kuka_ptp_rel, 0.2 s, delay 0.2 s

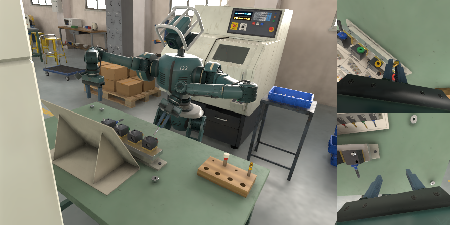R joints 115 61 -104 103 -77 96 41, 439 -313 182, 0 -1 -100, 0 -100 1, 66. L joints 97 44 -98 131 -118 67 -75, 419 74 112, 47 -29 -83, -9 92 -37, 8. Torso joints 362. Base. Camera 1327 496 631, -84 -36 -41, -41 91 6

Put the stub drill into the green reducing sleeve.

R: PTP_REL {A1 0.02, A2 -0.06, A3 0.01, A4 0.03, A5 0.01, A6 0.02, A7 0.08}
L: PTP_REL {A1 0.02, A2 -13.68, A3 -4.28, A4 -4.97, A5 -7.20, A6 7.48, A7 0.44}
L: GRIP(0.0)
